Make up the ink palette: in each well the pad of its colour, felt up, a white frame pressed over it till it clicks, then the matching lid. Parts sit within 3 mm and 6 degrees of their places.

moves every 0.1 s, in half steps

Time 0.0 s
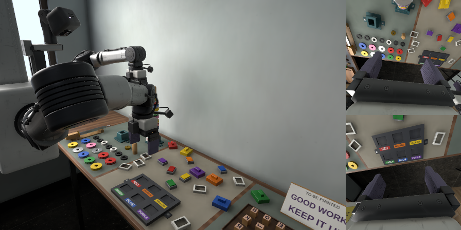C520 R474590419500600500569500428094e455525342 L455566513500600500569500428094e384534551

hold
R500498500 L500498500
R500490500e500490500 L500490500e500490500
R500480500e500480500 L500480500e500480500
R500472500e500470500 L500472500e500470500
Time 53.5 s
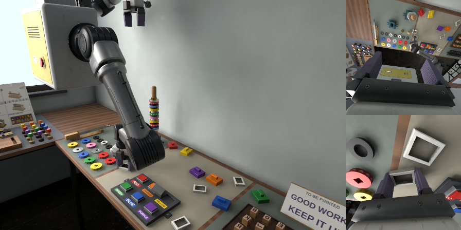C520 R445645472500600500593500464050e478581399 L451489534500600500569500428094e399459594

R502476490500506500500
R504454477500514500500
R512450450500520500500
R515456428500524500500
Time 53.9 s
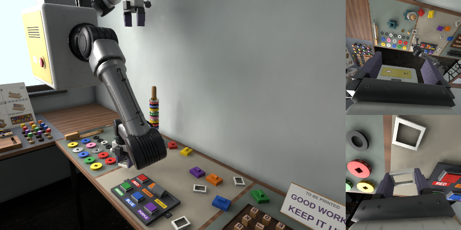C520 R447636464500600500589500453050e480576393 L451489534500600500569500428094e399459594

R520468412500526500500
R520480408500526500500
R520488408500526500500
R520496408500526500500
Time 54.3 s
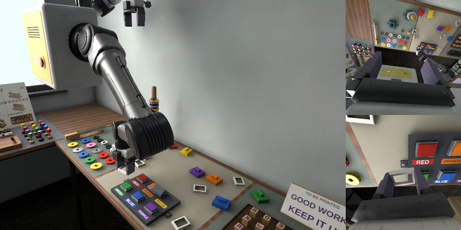C520 R452631444500600500577500437050e484559377 L451489534500600500569500428094e399459594

R519504414500524500500
R517512429500520500500
R509514460
R501514487500504500500
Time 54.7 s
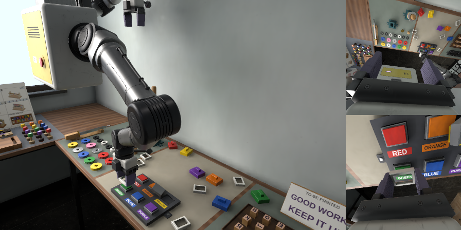C520 R455634432500600500569500428050e488545370 L451489534500600500569500428094e399459594

R499510502
R499506502
hold
hold
hold
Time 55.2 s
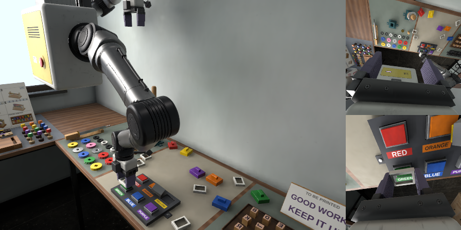C520 R454635432500600500569500428050e487546370 L451489534500600500569500428094e399459594

R498510499
R499518497
R499524497
R500526500
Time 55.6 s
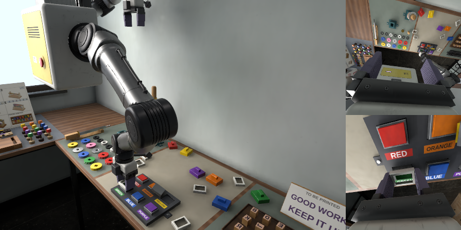C520 R454638432500600500569500428050e486548370 L451489534500600500569500428094e399459594

R500524500
R500520500
R499518497
R499526497
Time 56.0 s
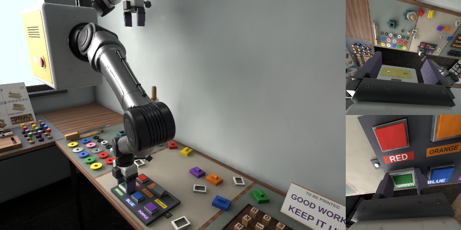C520 R454641432500600500569500428050e484550371 L451489533500600500569500428094e399459594

hold
hold
hold
R499514497
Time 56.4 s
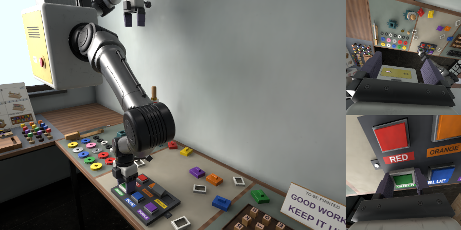C520 R454641432500600500569500428050e484550371 L451489534500600500569500428094e399459594

R499504497500498500511e507498503
R499502497
hold
hold
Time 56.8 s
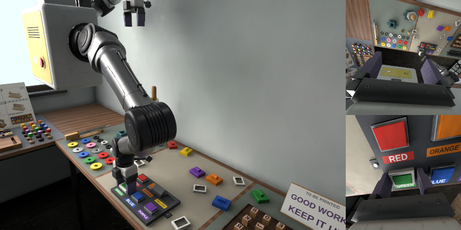C520 R454642431500600500569500428061e485550371 L451489534500600500569500428094e399459594

hold
hold
hold
R502476516500502500500
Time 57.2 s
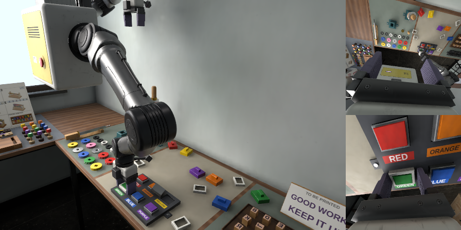C520 R454641432500600500570500428061e485550371 L451489534500600500569500428094e399459594

R505454537500504500504
R510458566500506500500
R511476593500506500500
R510488608500506500500
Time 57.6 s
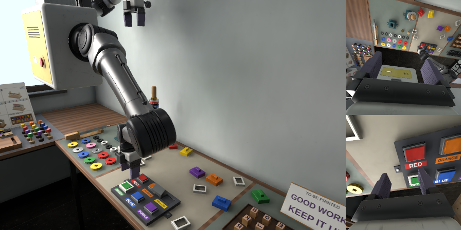C520 R456633448500600500566500425065e485556376 L451489534500600500569500428094e399459594

R513496611500508500500
R514504610500508500500
R513508607500506500500
R511516597500506500500e492562582
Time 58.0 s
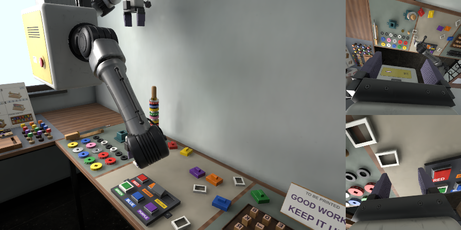C520 R459634472500600500562500422065e481574392 L451489534500600500569500428094e399459594

R509522581500506500500e494548572
R507520547
R502516514
R499510497
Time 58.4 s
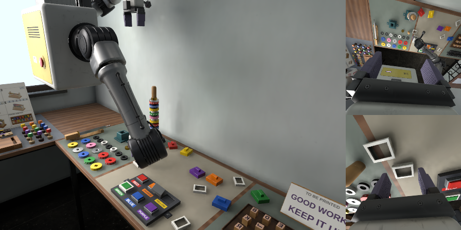C520 R460638481500600499561500421065e480581403 L451489534500600500569500428094e399459594

R499504497
R500502500
hold
hold
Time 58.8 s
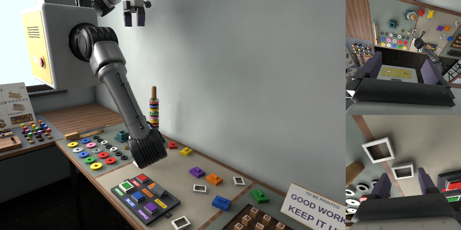C520 R460639481500600500561500421065e480581402 L451489534500600500569500428094e399459594

hold
R500518500
R500534500500500500475
R500528500
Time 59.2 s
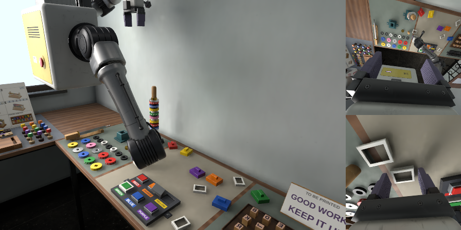C520 R460643480500600499561500421065e479582403 L451489534500600500569500428094e399459594

R501516498
hold
R500502500
hold
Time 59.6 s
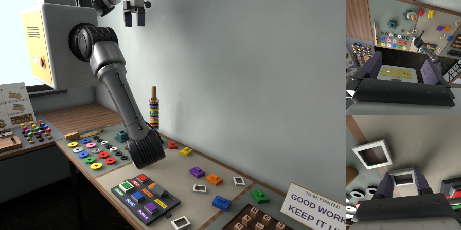C520 R460645480500600500561500421050e478582403 L451489534500600500569500428094e399459594

hold
hold
R501478487
R503456473500498500500
R507454446500496500500
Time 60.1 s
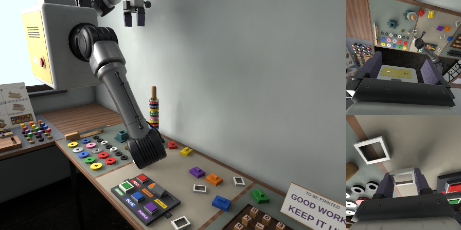C520 R460640478500600500561500421050e480580400 L451489534500600500569500428094e399459594

R510462424500496500500
R511472408500496500500
R510480406500496500500
R512486406500496500500
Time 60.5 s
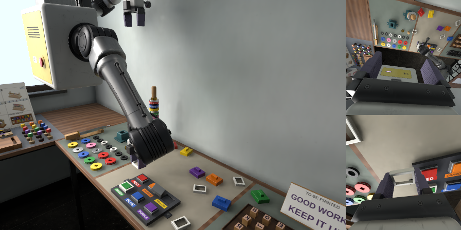C520 R462633459500600500564500423050e485565384 L451489534500600500569500428094e399459594

R512490406500496500500
R512492405500494500500
R512494405500494500500
R510498406500496500500
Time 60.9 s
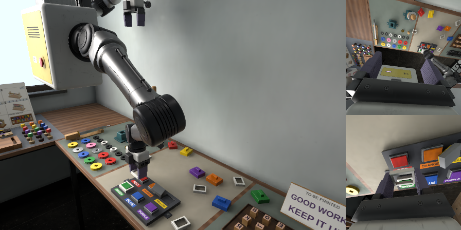C520 R465631438500600500567500426050e491544372 L451489534500600500569500428094e399459594

R510502406500496500500
R510508415500496500500
R509512427499496502500
R506514459
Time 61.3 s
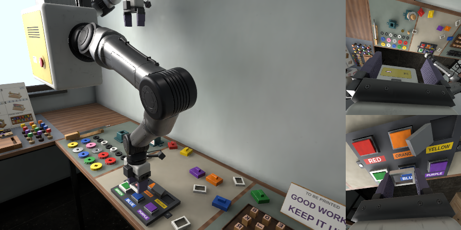C520 R468632421500600500569500427050e496528369 L451489534500600500569500428094e399459594

R501512487
R499510502
hold
hold
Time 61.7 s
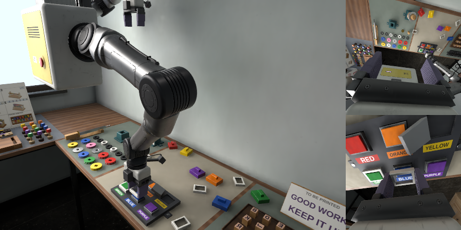C520 R468635418499600500569501428050e495529369 L451489534500600500569500428094e399459594

R500500500501500498500
hold
hold
R500510500
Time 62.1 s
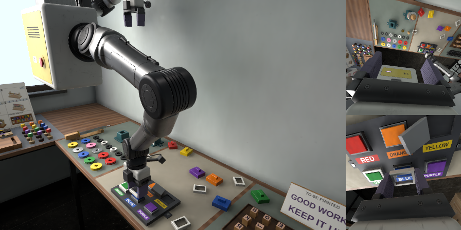C520 R468635418500600500569500428050e495529369 L451489534500600500569500428094e399459594

R500522500
R499526502
R500526500
R500522500
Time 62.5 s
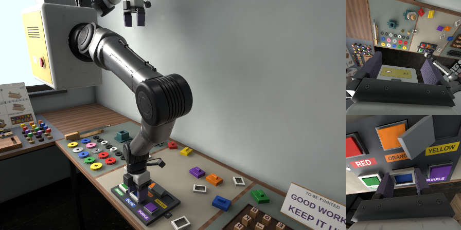C520 R468640418500600500569500428050e493533369 L451489534500600500569500428094e399459594

R500520500
R500520500
R500528500
hold
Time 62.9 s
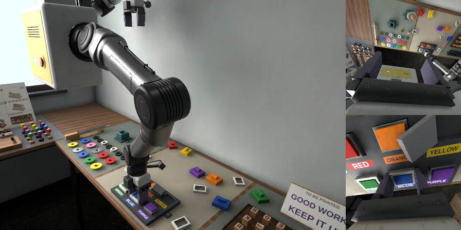C520 R468641418500600500569500428050e492535369 L451489533500600500569500428094e399459594

R500528500
R500528500500500500500
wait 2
R500514500
R500504500500500500511
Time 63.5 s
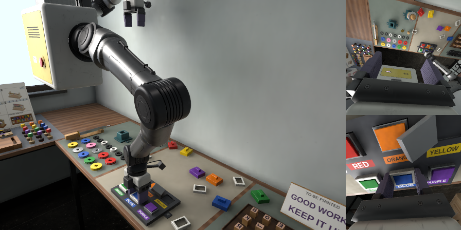C520 R468641418500600500569500428050e492535369 L451489533500600500569500428094e399459594

R500502500
hold
hold
hold
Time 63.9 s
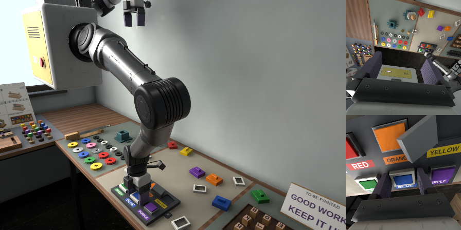C520 R468642418500600500569500428061e492535369 L451489534500600500569500428094e399459594

hold
hold
hold
R515476505500492500500
R537454510500484500504
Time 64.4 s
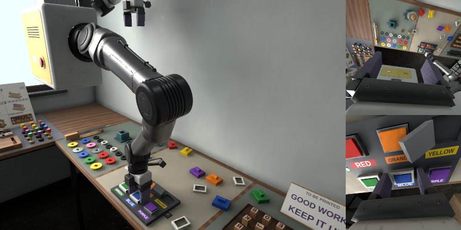C520 R470638419500600500572500431061e494533369 L451489534500600500569500428094e399459594

R570458516500478500500
R594474525500472500500
R603486529500470500500
R606494528500468500500
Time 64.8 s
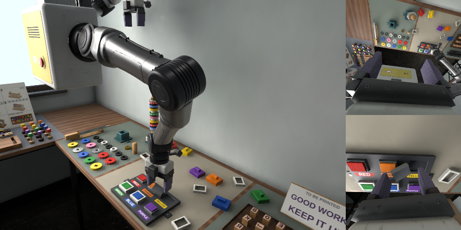C520 R490633424500600500585500447065e500524372 L451489534500600500569500428094e399459594

R606500528500468500500
R606502528500468500500
R606506528500468500500
R604510527501468498500
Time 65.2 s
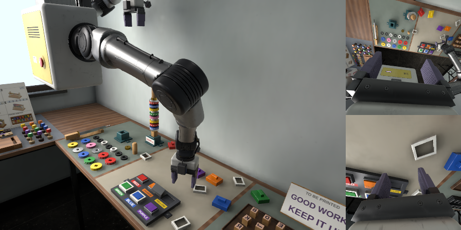C520 R514633431500600500595500469065e503527375 L451489534500600500569500428094e399459594

R594516525501470498500
R579522520500474500500
R547520513
R515516505500496500500
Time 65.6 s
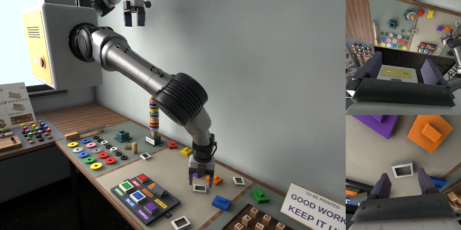C520 R528637435499600500599501483065e503536380 L451489534500600500569500428094e399459594

R500510500
R499506497
hold
hold
hold
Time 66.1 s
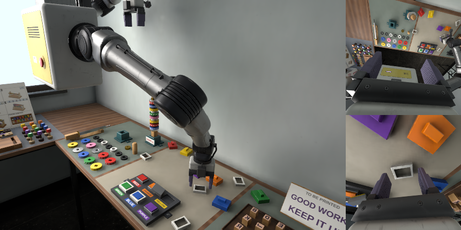C520 R528639434500600500599500484065e503537380 L451489534500600500569500428094e399459594

R498518499
R500534500500500500476
R497530501
R500516500
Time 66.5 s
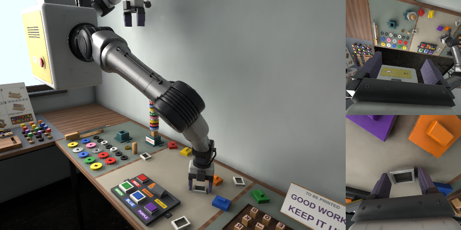C520 R527644435499600500599501484065e502541381 L451489534500600500569500428094e399459594

hold
R500502500
hold
hold
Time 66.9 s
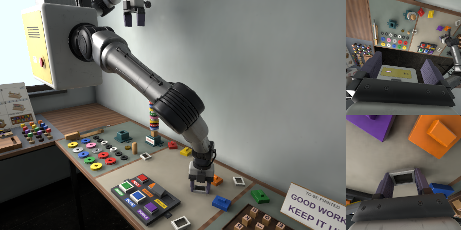C520 R528645434500600500599500484050e502542381 L451489534500600500569500428094e399459594

hold
hold
hold
R490476493500508500500
R474454484500516500500
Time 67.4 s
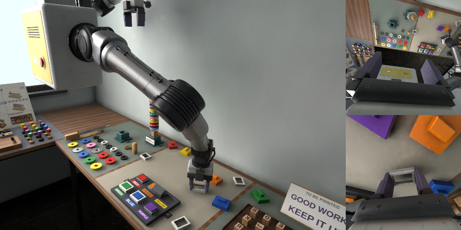C520 R526641434500600500598500479050e502540380 L451489534500600500569500428094e399459594

R454450466500522500500
R433460454500528500500
R419472450500532500500
R417480449500532500500
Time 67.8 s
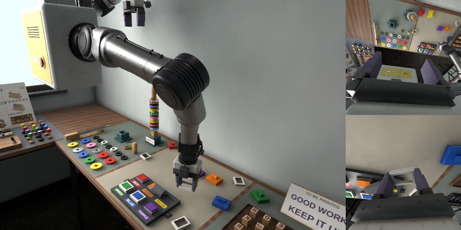C520 R511633423500600500591500459050e503524374 L451489534500600500569500428094e399459594

R417486447500532500500
R416492444500530500500
R415496446499532502500
R417500447499532502500
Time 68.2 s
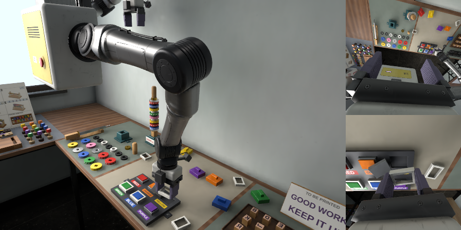C520 R493631411500600499579500439050e503514373 L451489534500600500569500428094e399459594

R424506450500530500500
R434512457502526501500
R462514476500514500500
R488514492
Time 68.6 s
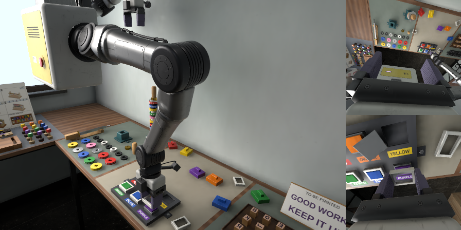C520 R481634404500600500569500428050e502515372 L451489534500600500569500428094e399459594

R500510500
hold
R502502501
hold
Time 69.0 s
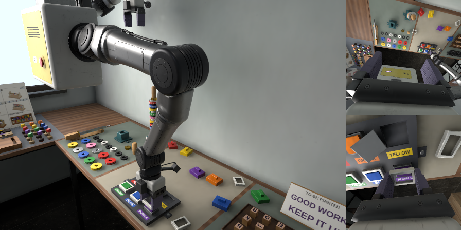C520 R481635404500600500569500428050e501516372 L451489534500600500569500428094e399459594

hold
hold
R499508497
R497518497
R496524498
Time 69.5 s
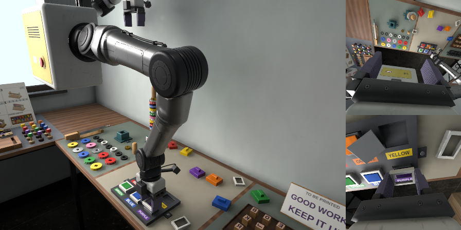C520 R481637403500600500569500428050e501518371 L451489534500600500569500428094e399459594

R500524500
R502522501
R500520500
R500520500
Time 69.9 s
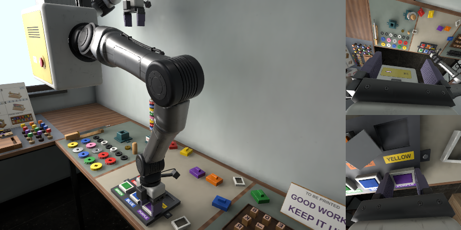C520 R481641404500600500569500428050e499522371 L451489534500600500569500428094e399459594

R498524499500502500500
R498526499
hold
hold
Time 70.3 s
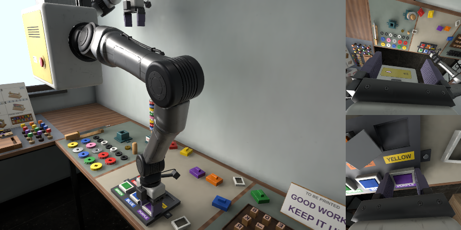C520 R481641404500600500569500428050e499523370 L451489533500600500569500428094e399459594

R501514498
R501504498500500500511
R501502498
hold
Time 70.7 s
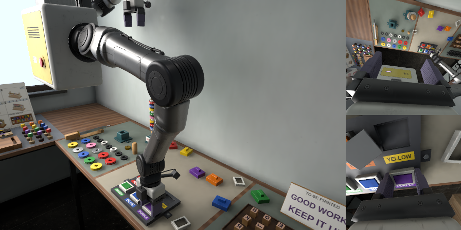C520 R481641404499600500569501428050e499522371 L451489534500600500569500428094e399459594

hold
hold
hold
hold
hold
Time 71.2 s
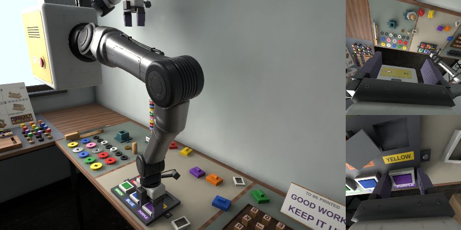C520 R481641403500600500569500428061e499522371 L451489534500600500569500428094e399459594

R508478497500504500500
R520460489500508500492
R546464477498514499500
R566478466500518500500
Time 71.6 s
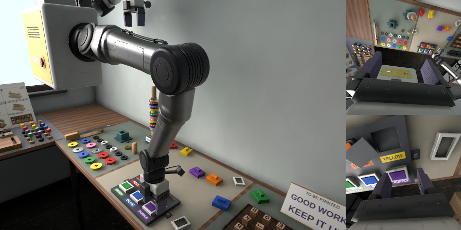C520 R486635401500600500565500424061e502514372 L451489534500600500569500428094e399459594

R577490460500520500500
R580500459500520500500
R571510464500518500500
R557518471501514498500
